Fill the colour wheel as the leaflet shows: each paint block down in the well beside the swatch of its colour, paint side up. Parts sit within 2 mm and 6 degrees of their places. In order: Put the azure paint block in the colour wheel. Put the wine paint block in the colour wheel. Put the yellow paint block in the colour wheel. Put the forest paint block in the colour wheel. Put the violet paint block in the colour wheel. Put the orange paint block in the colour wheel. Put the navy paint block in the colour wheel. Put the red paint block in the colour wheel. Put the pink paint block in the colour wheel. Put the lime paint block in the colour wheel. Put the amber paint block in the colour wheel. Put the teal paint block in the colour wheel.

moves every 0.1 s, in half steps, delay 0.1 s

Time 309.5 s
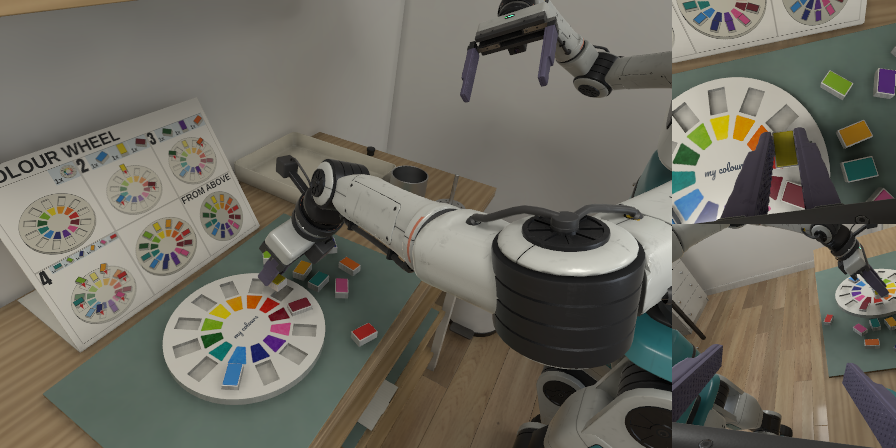C535 R578559443473552419426542552128e658566504 L474625386459586531560499580023e539547302

L396504484500490502500
L400510483498490502500
L421516486498492502500
L444520489
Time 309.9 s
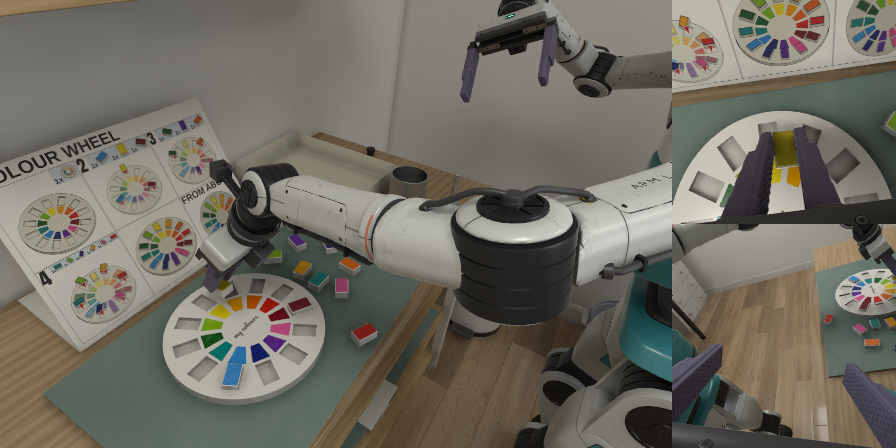C535 R578559443473552419426542552128e658566504 L452626383457586528555499584023e535549313

L470514493
L492504499500498500500
L500500500
hold
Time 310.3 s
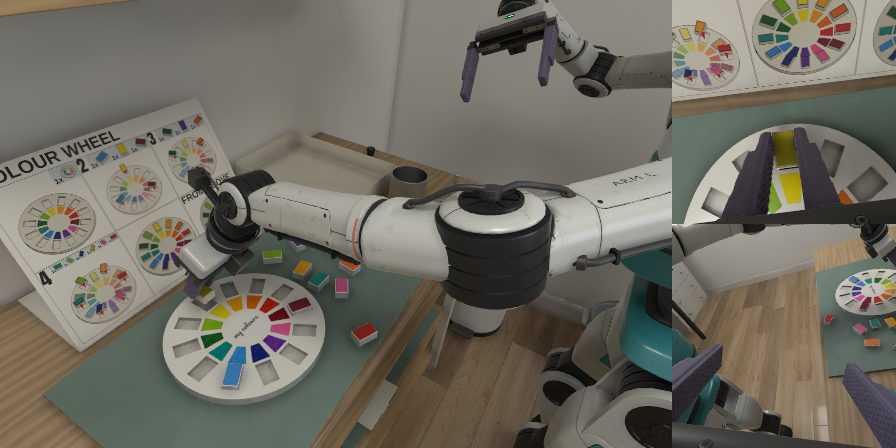C535 R578559443473552419426542552128e658566504 L447628382457586528553500585023e534552319

hold
hold
L500512502
L500524502
L500522500
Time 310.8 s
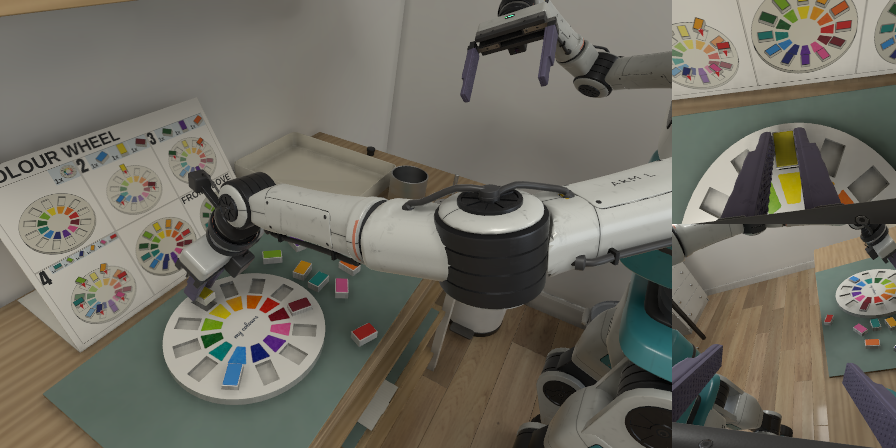C535 R578559443473552419426542552128e658566504 L447630382457586527553500585023e534552319

L502516500
L502514502
L500514500
hold
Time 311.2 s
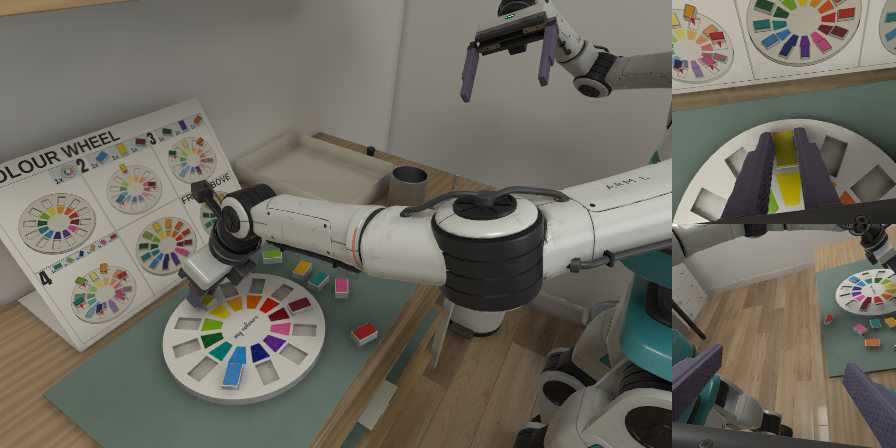C535 R578559443473552419426542552128e658566504 L447634382457586527553500585023e534554320

L500502500
hold
hold
L500502500500500500510
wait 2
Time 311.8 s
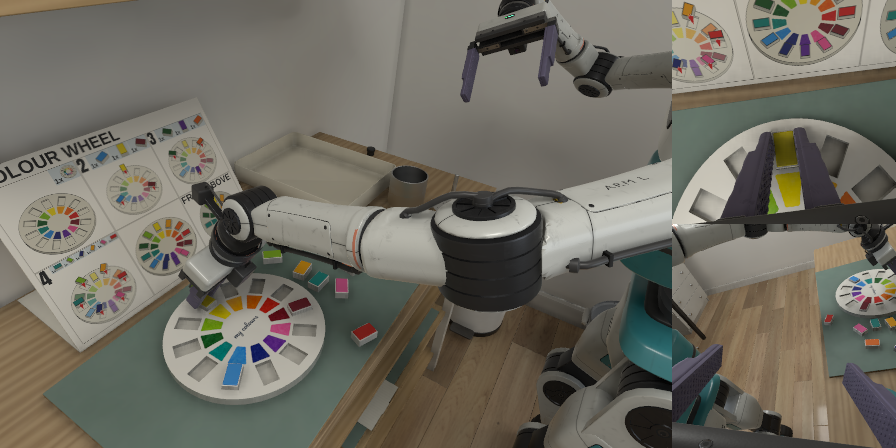C535 R578559443473552419426542552128e658566504 L447634382456586527553500585024e534554320

hold
hold
hold
L500486500500500500512
L500472500
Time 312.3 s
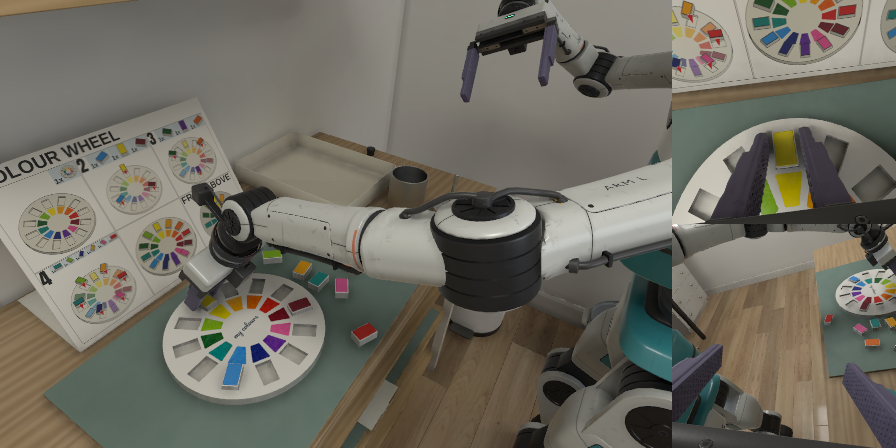C535 R578559443473552419426542552128e658566504 L447634382457586527553500585043e534554320

L505466507500498500500
L512470522500496500500
L523478543500492502500e497484507
L532486562503490504500e493484517
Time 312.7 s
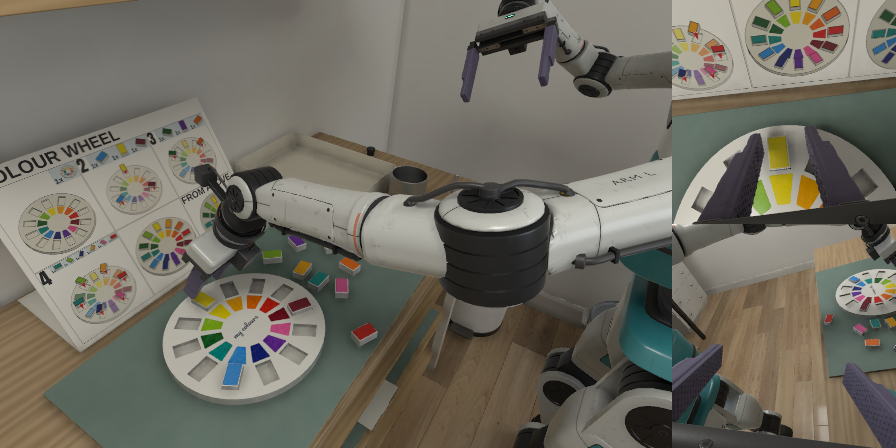C535 R578559443473552419426542552128e658566504 L448628385455586526551500586045e533551319

L540494575503488504500
L545498582503486504500
L546498586501484504500
L546498586501484504500
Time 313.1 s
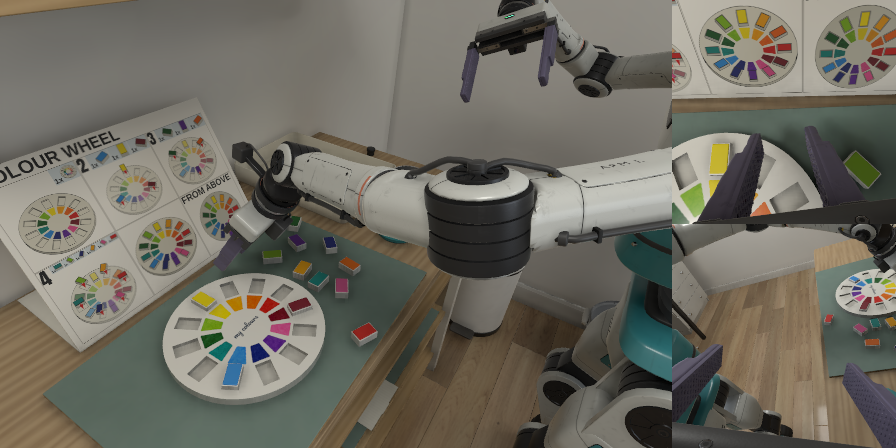C535 R578559443473552419426542552128e658566504 L458626402450584523542500591045e532550325

L548500586503484506500
L548500584503484506500
L546500584503484504500
L546500584501484504500
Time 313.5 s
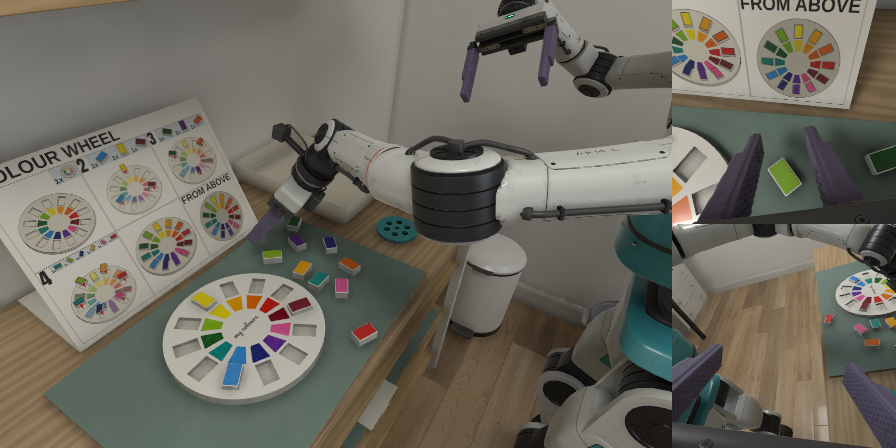C535 R578559443473552419426542552128e658566504 L468626421445581518531500595045e531552339

L548504584501486504500
L545508582501486506500e522508590
L537512565501488504500
L526512547501492504500
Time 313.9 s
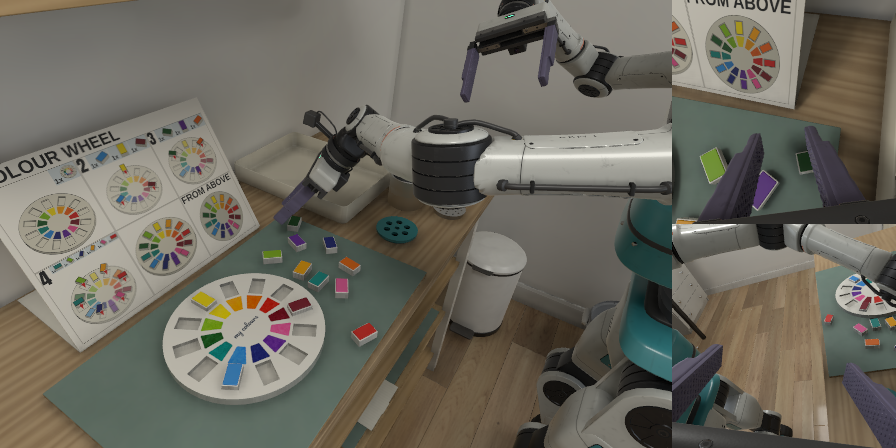C535 R578559443473552419426542552128e658566504 L478627439440579512520500598045e535554358

L514510522
hold
L500500500
hold
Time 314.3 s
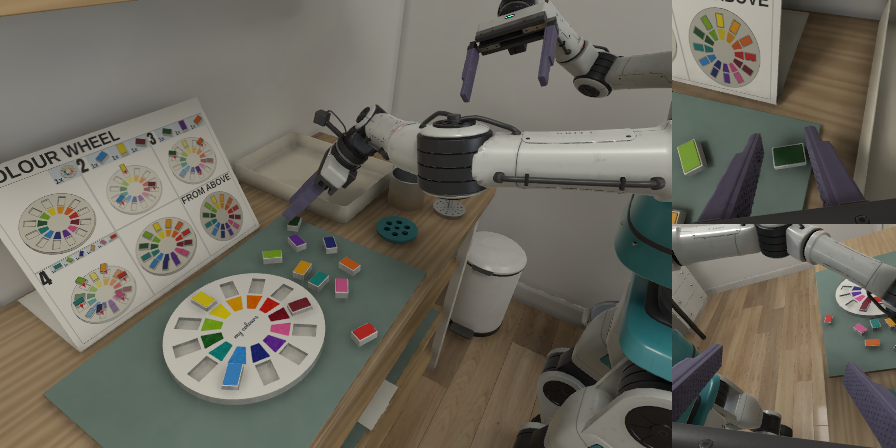C535 R578559443473552419426542552128e658566504 L481629443439578510517500599045e538556366

L500502502
L500516500500498500500
L502532500500496500500
L502532500
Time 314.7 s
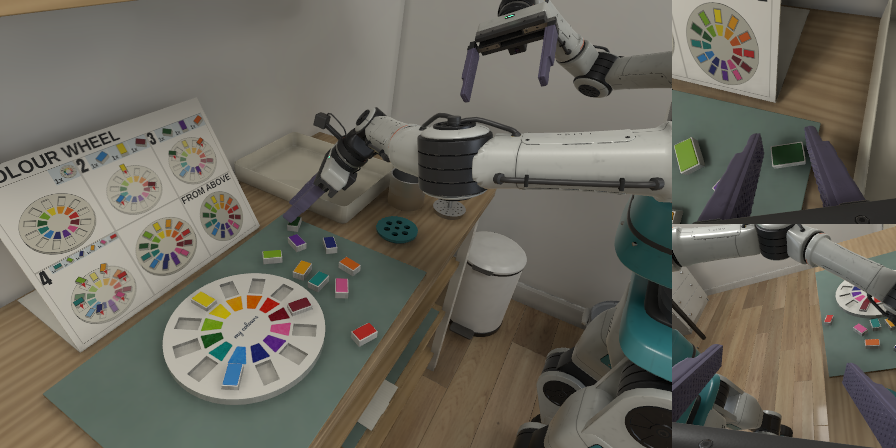C535 R578559443473552419426542552128e658566503 L481631444439579510516500599045e538556366

L500526502
L500514502
hold
hold
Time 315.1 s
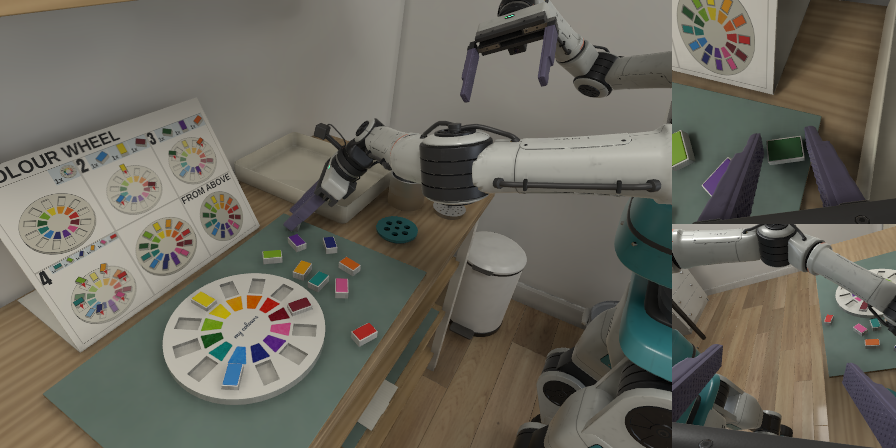C535 R578559443473552419426542552128e658566504 L481636444439578509516500599045e540559368

L500500498500500500460
L500500498500500500460
L500500500500500500460
hold
hold
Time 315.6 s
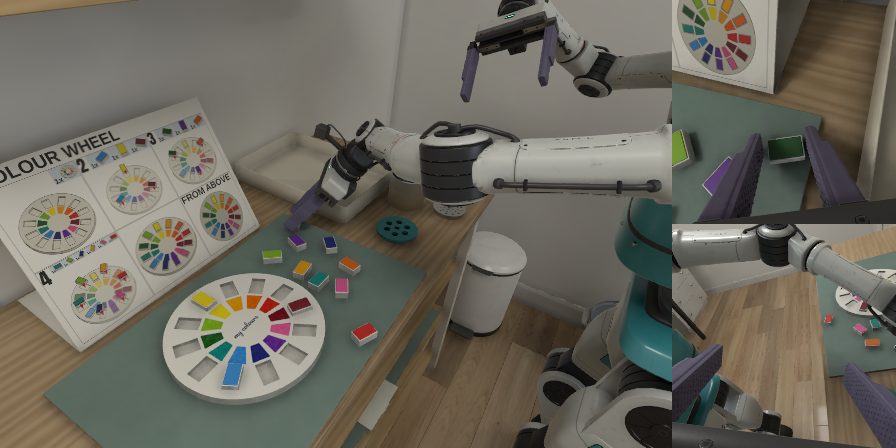C535 R578559443473552419426542552128e658566504 L481636444439578509516500599045e540559368

L500500500500500500490
L500500500500500500490
L500500500500500500490
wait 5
L500480500
L500462498
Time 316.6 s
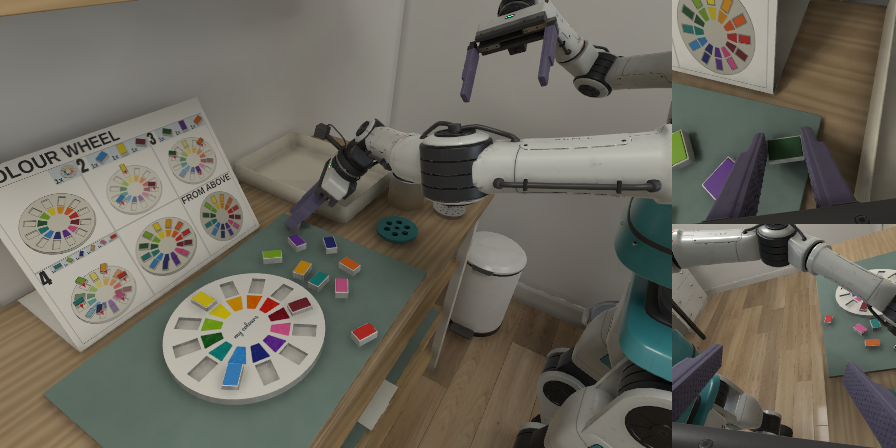C535 R578559443473552419426542552128e658566503 L481635444439578509516500599037e540559368

L494456491500502500500
L491462479500506498500
L481470456500514498500
L472478436502520500500
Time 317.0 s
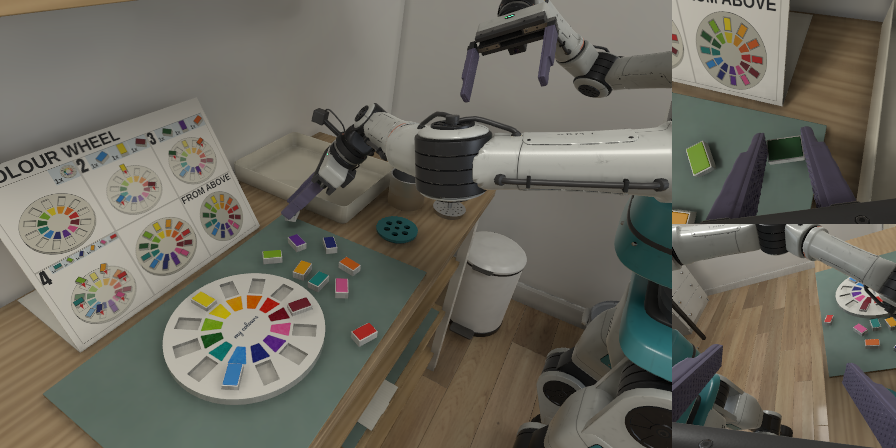C535 R578559443473552419426542552128e658566504 L479626440439579512519500598037e536555363

L465490420502524500500
L464496415500528500500
L464500413500528500500e493482394
L464502413500528500500
